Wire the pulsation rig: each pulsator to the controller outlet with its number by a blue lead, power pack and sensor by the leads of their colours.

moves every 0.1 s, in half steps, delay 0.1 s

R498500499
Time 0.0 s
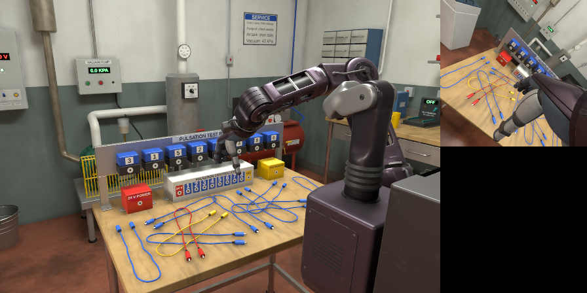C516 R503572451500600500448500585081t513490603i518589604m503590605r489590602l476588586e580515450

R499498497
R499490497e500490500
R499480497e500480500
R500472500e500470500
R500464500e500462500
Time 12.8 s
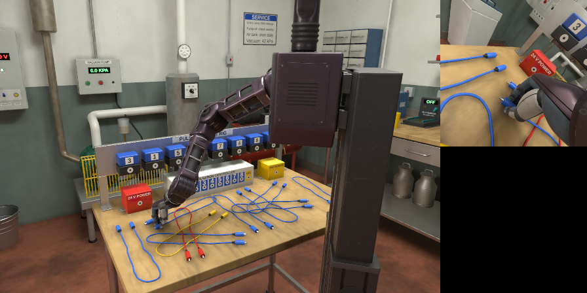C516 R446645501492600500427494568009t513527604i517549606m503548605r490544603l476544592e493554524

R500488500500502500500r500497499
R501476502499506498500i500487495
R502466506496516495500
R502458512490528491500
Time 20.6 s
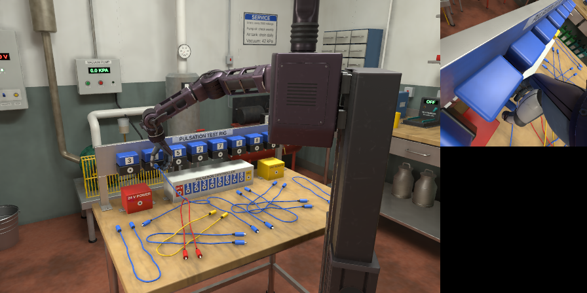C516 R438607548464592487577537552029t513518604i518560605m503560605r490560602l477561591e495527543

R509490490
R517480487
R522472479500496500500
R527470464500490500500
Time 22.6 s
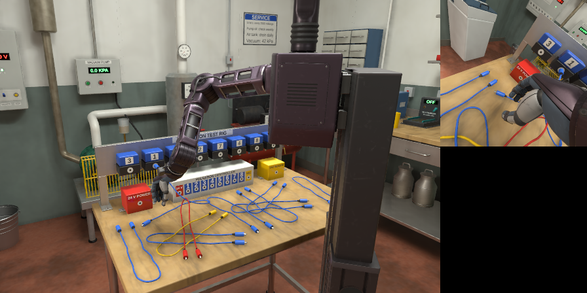C516 R448622494489599490424499565028t513519604i518559605m503559605r490560602l477562591e487532528

R480548509507468512500e515544507
R469548537503484508500e529552526
R466544547501494504500e531550525
R471536538e522540513
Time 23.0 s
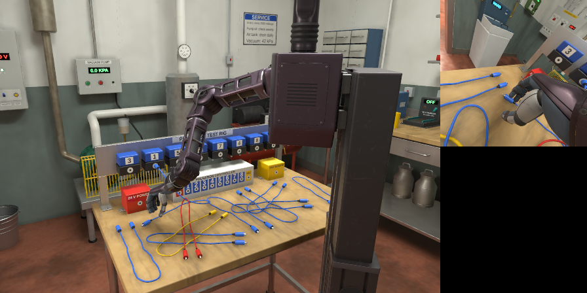C516 R442633500485599491415492552028t513519604i518559605m503559605r490560602l477562591e491542531

R479526523e515530505
R487516511e510520503
R495506504e507510502
hold
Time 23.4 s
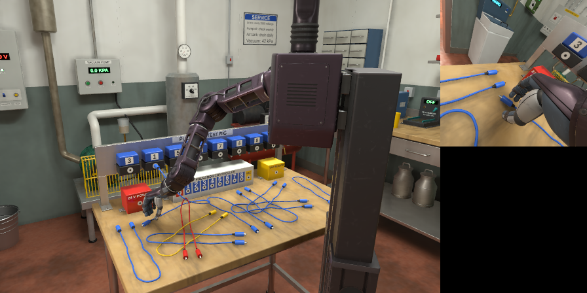C516 R439637503485599491415492553028t513519604i518559605m503559605r490560602l477562591e493546532

hold
hold
R497502499
R492508503502502499500
R484518508504506499500
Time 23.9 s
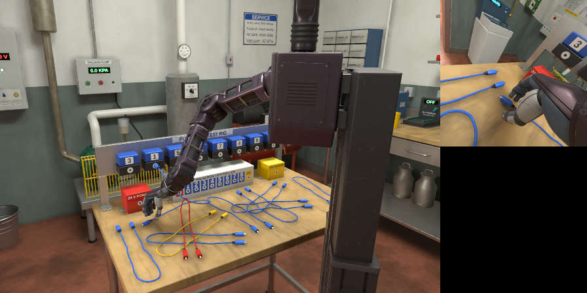C516 R439637503485599491416492553028t513519604i518559605m503559605r490560602l477562591e493547531

R477528513504508499500
R479530512
R486528509502502499500
R493520505
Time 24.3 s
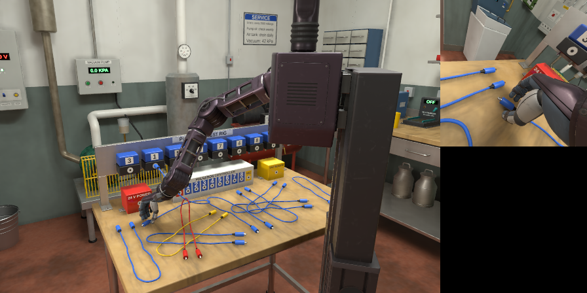C516 R435643506486599494418492556028t513519604i518559605m503559605r490560602l477562591e493552526

R497512499
hold
hold
Rt500504500i500496500m500495500r500495500l500495500
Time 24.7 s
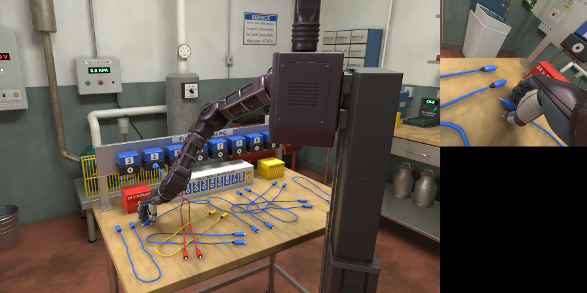C516 R434644506486599494418492556028t512519604i518559605m503559605r490560602l477562591e493553525

R500504500
Ri500496500m500495500r500495500l500495500
Rt500505500i500496500m500495500r500495500l500495500
Ri500496500m500495500r500495500l500495500
